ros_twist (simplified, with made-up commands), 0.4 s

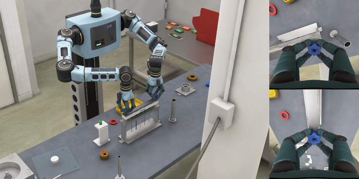R 508 -180 207, 0 0 -100, 100 -9 0, 13, tips 19 -14 131, 19 15 131, -19 13 131, -19 -13 131. L 514 36 207, 0 0 -100, 34 94 0, 12, tips 19 14 130, 19 -13 130, -19 -14 131, -19 14 130. Base. Camera 1634 -1195 1269, -61 59 -52, 69 72 0

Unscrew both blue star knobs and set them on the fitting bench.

right_twist: {linear: {x: 0.002, y: -0.001, z: 0.000}, angular: {x: 0.00, y: 0.00, z: 0.58}}
right_gripper: {position: 0.012}
right_thumb: {thumb_x: 0.002, thumb_y: -0.022, thumb_z: 0.007}
right_index: {index_x: 0.000, index_y: 0.036, index_z: 0.013}
right_middle: {middle_x: 0.000, middle_y: 0.029, middle_z: 0.010}
right_ring: {ring_x: 0.000, ring_y: -0.032, ring_z: 0.011}
left_twist: {linear: {x: -0.001, y: 0.001, z: 0.000}, angular: {x: 0.00, y: 0.00, z: 0.58}}
left_gripper: {position: 0.010}
left_thumb: {thumb_x: 0.002, thumb_y: 0.020, thumb_z: 0.006}
left_index: {index_x: 0.000, index_y: -0.031, index_z: 0.012}
left_middle: {middle_x: 0.000, middle_y: -0.033, middle_z: 0.012}
left_ring: {ring_x: 0.000, ring_y: 0.030, ring_z: 0.010}
cmd_vel: {linear: {x: 0.000, y: 0.000}, angular: {z: 0.000}}
